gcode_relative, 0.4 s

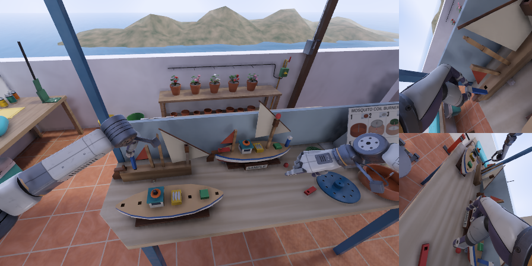R 469 -451 139, 33 -6 -94, 17 98 -1, 60, tips 15 -4 124, 15 98 125, 7 44 74, -10 40 66, -22 39 59. L 624 199 186, 4 34 -94, -99 12 0, 2, tips 13 -34 124, 19 -58 126, 7 -43 64, -9 -41 57, -19 -37 58. Base. Camera 136 -12 641, 78 -11 -61, -13 -99 0

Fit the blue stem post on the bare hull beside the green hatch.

T1 G91 G1 X0.0 Y0.0 Z0.0 A0.0 B0.0 C0.0 S60.2
T2 G91 G1 X-55.2 Y-40.3 Z35.5 A0.1 B0.2 C-16.1 S0.0
